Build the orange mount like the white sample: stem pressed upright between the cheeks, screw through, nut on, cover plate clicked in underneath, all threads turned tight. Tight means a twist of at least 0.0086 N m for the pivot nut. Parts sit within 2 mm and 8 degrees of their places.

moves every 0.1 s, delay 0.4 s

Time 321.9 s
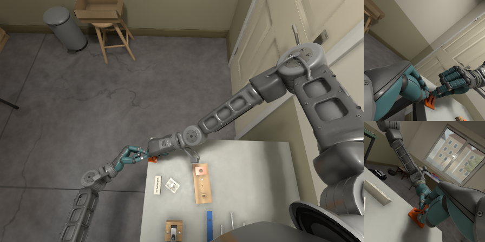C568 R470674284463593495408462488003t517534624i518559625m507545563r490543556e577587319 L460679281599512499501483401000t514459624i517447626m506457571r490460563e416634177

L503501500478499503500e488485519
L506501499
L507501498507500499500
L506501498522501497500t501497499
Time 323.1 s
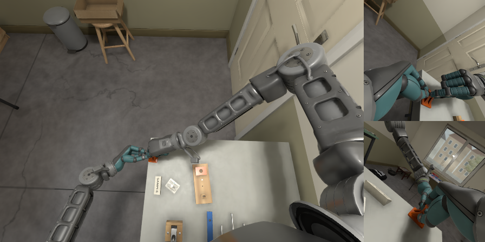C568 R470674284463593495408462488003t518534624i518558625m507545563r490543556e577587319 L462679281599514497501473404000t513458624i517447626m506457571r490460563e408628178

L500501500532499496500t502497499i501505499
L497501500515499498500
L496500500491499501500e490497489
L496500499467499503500t500497499i500503499e473491465
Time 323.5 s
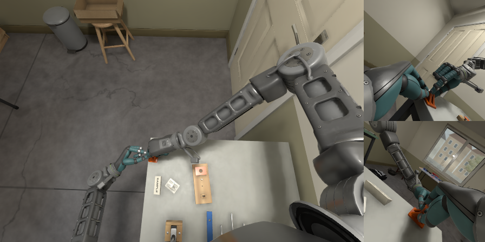C568 R470674284463593495408462488003t518534624i518558625m507545563r490543556e577586319 L462679281600506503501532405000t514457624i517447626m506457571r490460563e426640181

L497500498455500504500e462484462
L498500500454499504500t501497498
L500499501455499505500t501497499m500500501r500500501
L501499501456500505500
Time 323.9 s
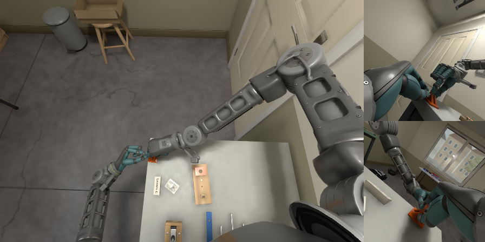C568 R470674284463593495408462488003t518534623i518559625m507545563r490543556e577587319 L461679281600505504502538408000t514459625i517448626m506457571r490460563e430641188

L500500501456500504500t501496499
L500501501459499504500t501496499i500501500
L501501500465499504500t501497499e476473527
L503501499474500503500t501496498
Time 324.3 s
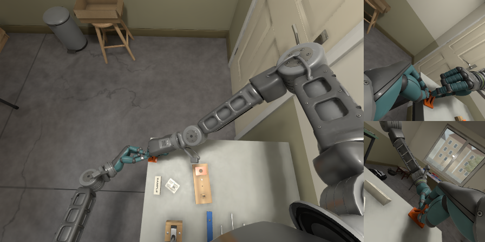C568 R470673284463593495408462488002t517534623i518559625m507545563r490543556e577587319 L461679281599514498501473404000t513460624i517449625m506457571r490460563e412632177

L505501499487500501500m500500499
L507501498502500500500r500500499
L506501498518500498500
L505500498529500496500i501503498
